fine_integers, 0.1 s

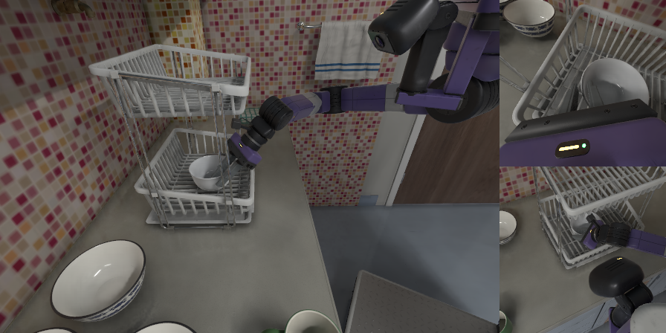R 855 295 104, 49 51 -71, 85 -47 25, 22. Camera 457 750 531, 44 -71 -54, -86 -51 -4
85475,29455,10396,-23047,-15209,-11093,2225

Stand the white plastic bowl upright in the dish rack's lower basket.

85479,29446,10392,-23048,-15219,-11102,3569
